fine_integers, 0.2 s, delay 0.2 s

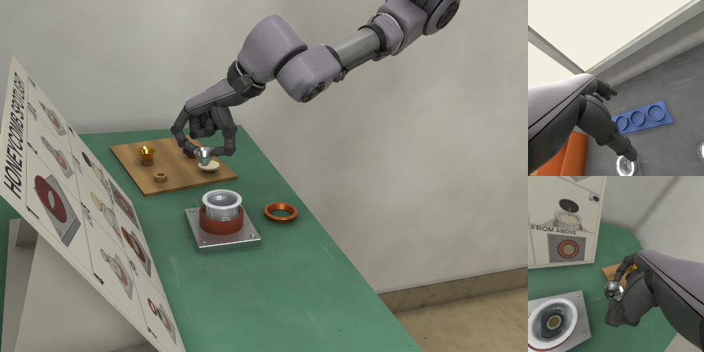R 295 -471 97, 5 3 -100, 53 -85 0, 20, tips 15 22 108, 23 69 109, 5 45 64, -12 43 57, -28 40 52. L 592 425 256, 0 0 -100, -100 0 0, 96, tips 15 12 123, 26 -105 124, 5 -106 125, -16 -106 122, -40 -102 103. Base. Camera 656 225 437, -52 -74 -43, -83 55 6
29526,-47103,9706,-30083,-8615,-826,1990,1523,2243,10817,2296,6947,10917,500,4518,6427,-1175,4296,5724,-2775,4030,5199,59226,42458,25551,-22212,22209,3,9600,1502,1198,12309,2592,-10543,12444,500,-10620,12530,-1612,-10634,12168,-3973,-10203,10318,0,0,0

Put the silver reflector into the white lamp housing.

30414,-39510,8732,-29626,-9803,-998,472,1549,2593,10709,2300,6541,10780,500,4444,6506,-1155,4216,5791,-2736,3957,5271,59256,42467,25566,-22213,22214,0,9600,1501,1198,12309,2592,-10543,12443,500,-10620,12530,-1612,-10634,12168,-3972,-10203,10318,-1,21,-1
